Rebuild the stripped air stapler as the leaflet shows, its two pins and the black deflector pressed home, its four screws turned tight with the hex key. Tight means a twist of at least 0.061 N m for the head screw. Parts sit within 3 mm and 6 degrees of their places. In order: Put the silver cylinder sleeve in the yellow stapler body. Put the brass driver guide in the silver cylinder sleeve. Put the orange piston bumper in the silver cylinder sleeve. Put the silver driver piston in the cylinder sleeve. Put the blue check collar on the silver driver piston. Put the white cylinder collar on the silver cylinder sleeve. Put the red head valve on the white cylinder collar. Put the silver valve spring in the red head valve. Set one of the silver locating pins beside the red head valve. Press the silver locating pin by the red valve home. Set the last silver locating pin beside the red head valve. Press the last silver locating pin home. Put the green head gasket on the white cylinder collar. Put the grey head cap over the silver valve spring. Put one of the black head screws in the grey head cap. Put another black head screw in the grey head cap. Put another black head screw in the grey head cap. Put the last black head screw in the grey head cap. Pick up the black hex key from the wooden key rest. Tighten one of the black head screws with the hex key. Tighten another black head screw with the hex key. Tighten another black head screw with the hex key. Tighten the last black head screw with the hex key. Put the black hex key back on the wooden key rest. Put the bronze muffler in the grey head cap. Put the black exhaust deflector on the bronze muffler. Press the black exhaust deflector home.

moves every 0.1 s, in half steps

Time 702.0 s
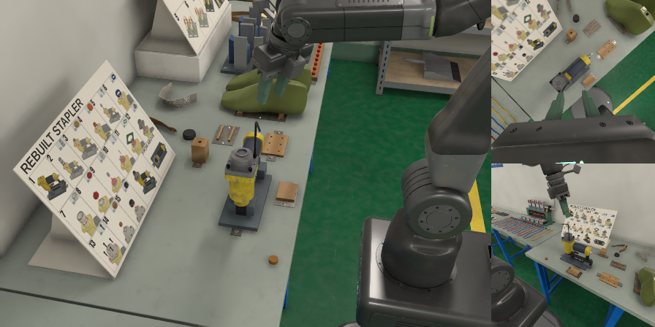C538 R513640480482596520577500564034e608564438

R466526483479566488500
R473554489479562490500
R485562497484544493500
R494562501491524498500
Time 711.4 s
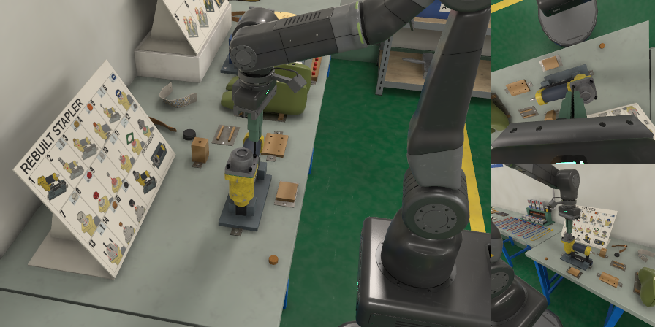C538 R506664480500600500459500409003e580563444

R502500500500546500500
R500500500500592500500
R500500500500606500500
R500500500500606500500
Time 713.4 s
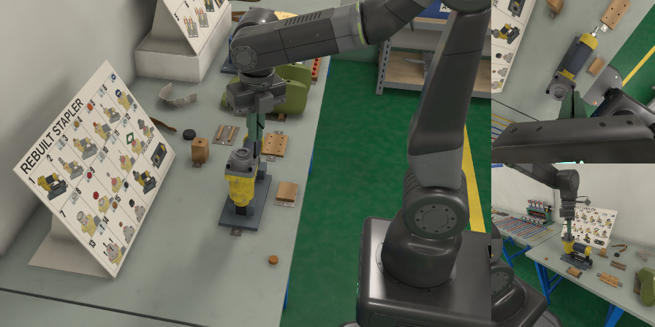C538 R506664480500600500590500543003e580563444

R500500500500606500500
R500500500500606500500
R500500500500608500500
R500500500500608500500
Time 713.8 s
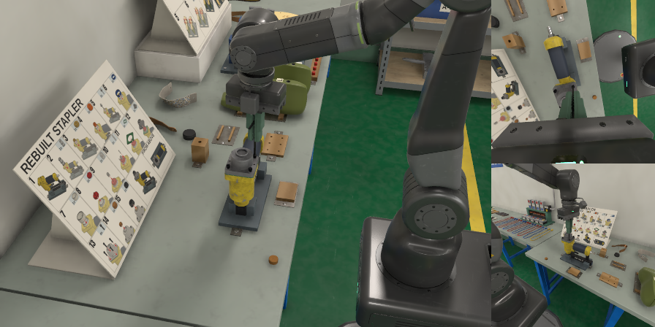C538 R506664480500600500593500463003e580563444

R500500500500608500500
R500498500500598502500
R500492500500554502500
R500488500500500500500
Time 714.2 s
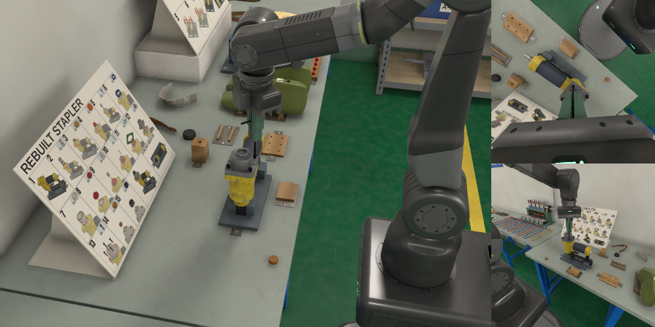C538 R506664480500600500552500414003e580563444

R500490500500448500500
R500496500500412500500
R502498500500396500500
R502500500500394500500
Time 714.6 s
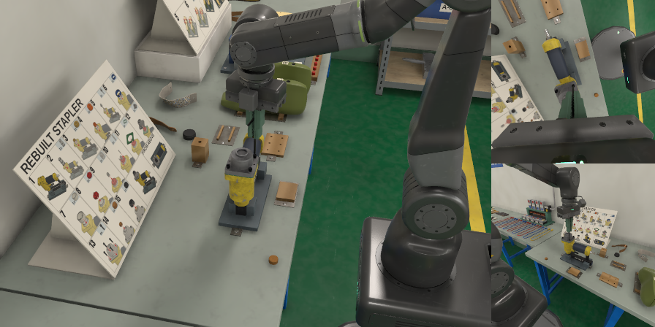C538 R506663480500600500590500456003e581563444

R502500500500394500500
R500500500500394500500
R500500498500394500500
R500500498500394500500
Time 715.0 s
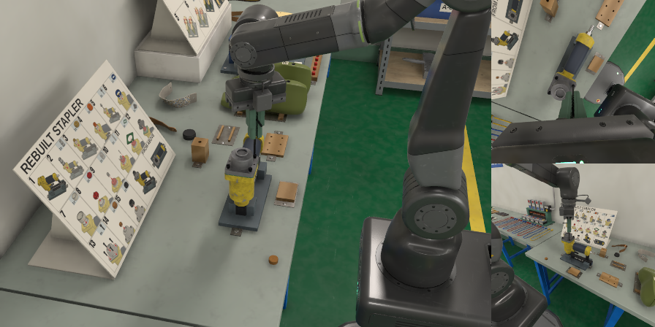C538 R506663479500600500590500545003e581563444

R502500500500394500500
R502500500500394500500
R500498500500394502500
R500498500500394502500
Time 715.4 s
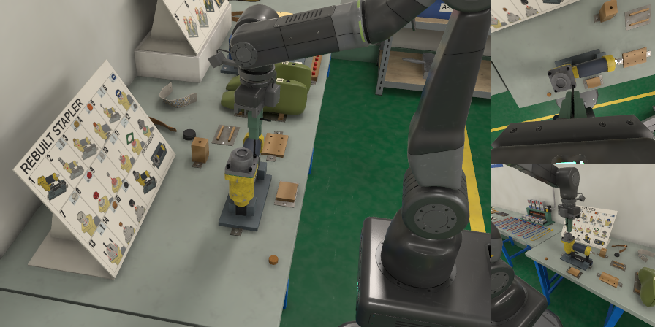C538 R506663480500600500539500592003e581563444

R502500500500394500500
R500500500502394500500
R500500500502394500500
R502500500500394500500
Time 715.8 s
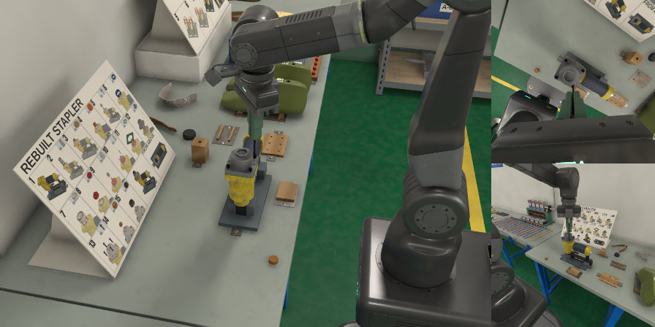C538 R506663480500600500450500587003e581563443

R500500500500394500500
R500500500500394500500
R500500500500394500500
R502498500500394500500
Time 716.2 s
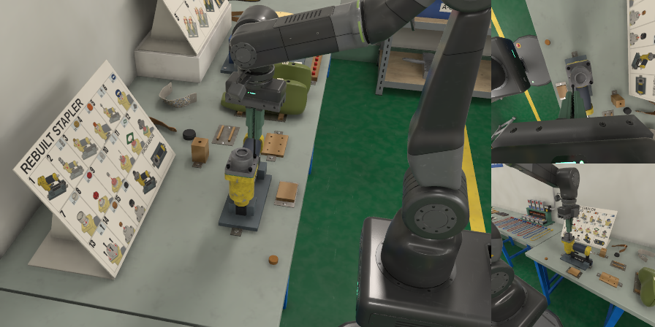C538 R506663480500600500403500524003e581563444

R502498500500394500500
R500500500500394500500
R500500500500394502500
R500498498500394502500
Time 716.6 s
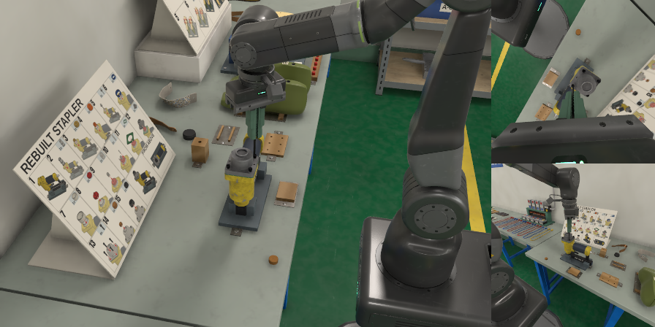C538 R506663480500600500416500446003e581563444

R502498498500394500500
R502500500500402500500
R500504500500440500500
R500504500500480500500
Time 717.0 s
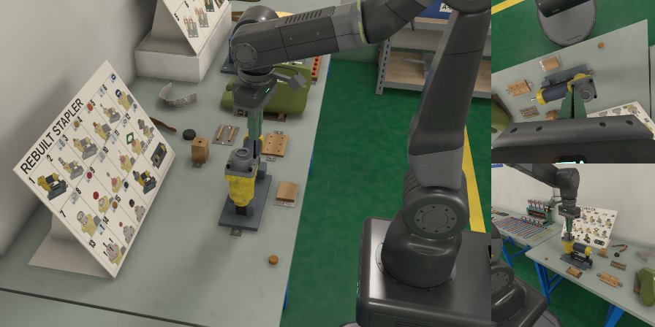C538 R506663480500600500458500409003e581563444

R500506500500496500500
R502506500
R502506500
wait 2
R502500500
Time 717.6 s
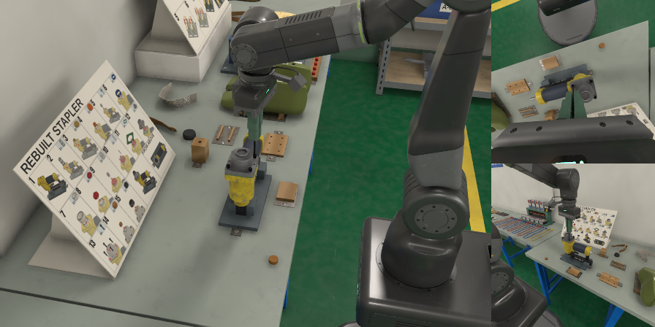C538 R506664480500600500459500409003e580563444

R502492500
hold
hold
R502504500
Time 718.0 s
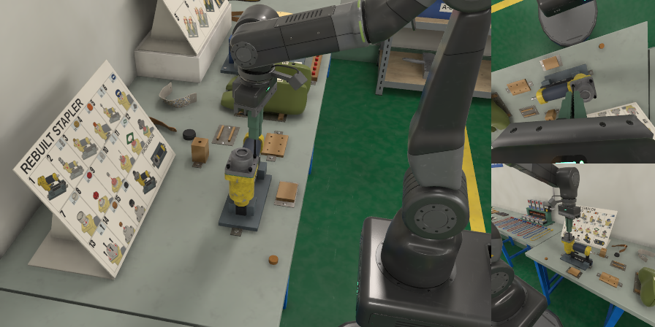C538 R506663480500600500459500409003e581563444

R502506500
R500506500
R500506500
R502506500
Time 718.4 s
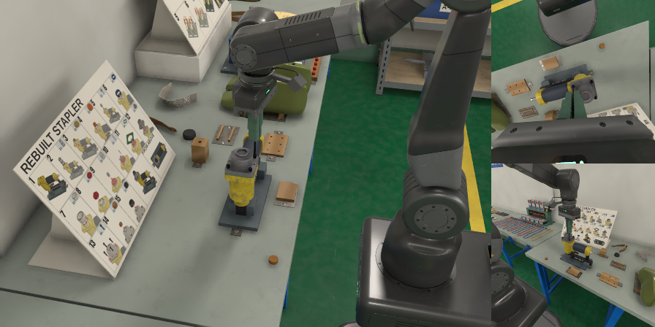C538 R506664480500600500459500409003e580563444

R502502500
hold
hold
R502500500500546500500
R502500500500592500500
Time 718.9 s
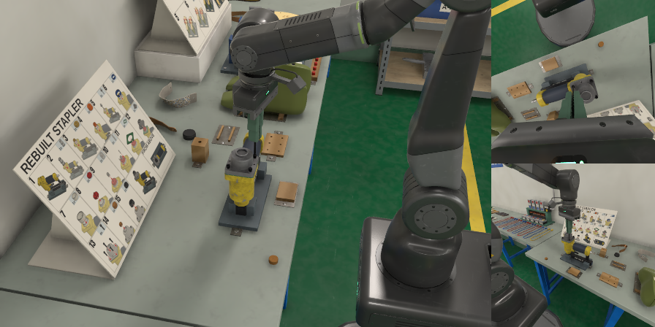C538 R506664480500600500447500415003e580563444

R502500500500606500500
R500500500500606498500
R500500500500606498500
R502500500500608500500
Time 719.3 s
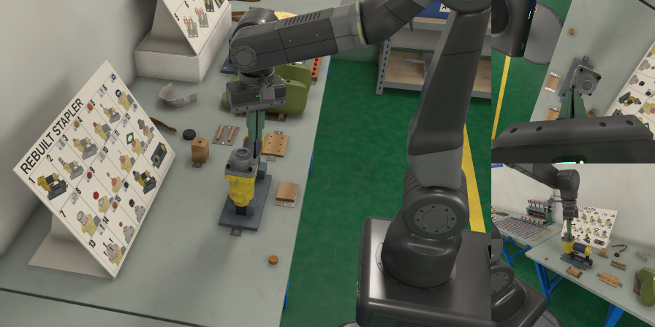C538 R506664480500600500404500471003e580563444

R502500500500608500500
R500500500500608500500
R500500500500608500500
R500500500500606500500
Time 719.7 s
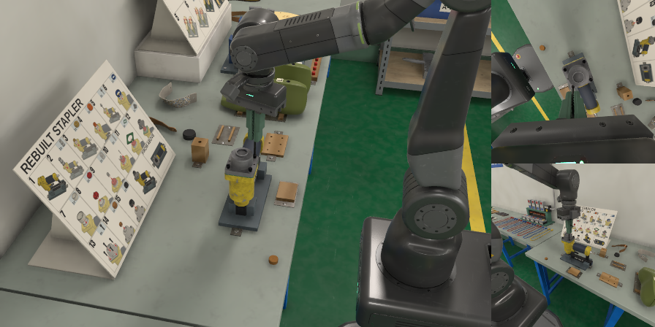C538 R506664480500600500419500559003e580563444

R500500500500606500500
R500500500500608500500
R500500500500608500500
R500500500500608500500
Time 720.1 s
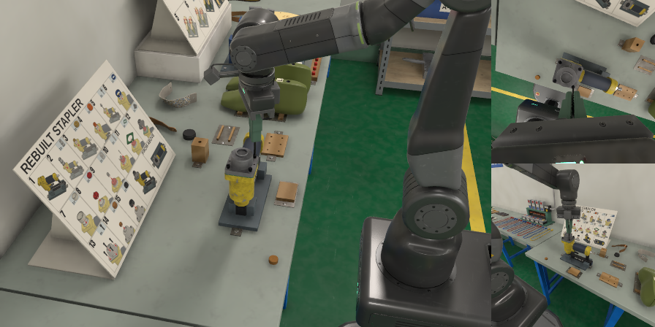C538 R506664480500600500488500599003e580563444

R500500500500608500500
R500500500500608502500
R500500500500608502500
R500500500500608500500
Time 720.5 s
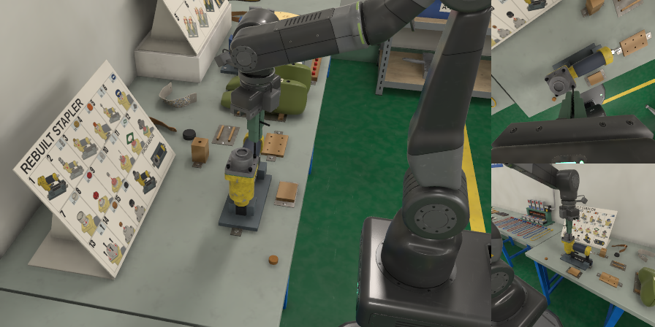C538 R506665480500600500565500576003e580563444

R500500500500606500500
R500500500500606500500
R500500500500608500500
R500500500500608500500
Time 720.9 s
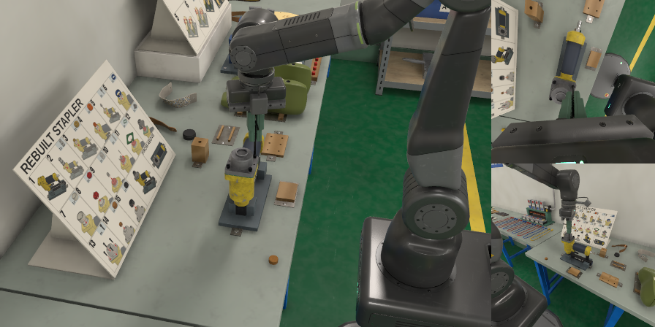C538 R506665480501600500600500504003e580563444

R500500500500608502500
R502500500502608502500
R500500500500608500500
R500498500500598500500
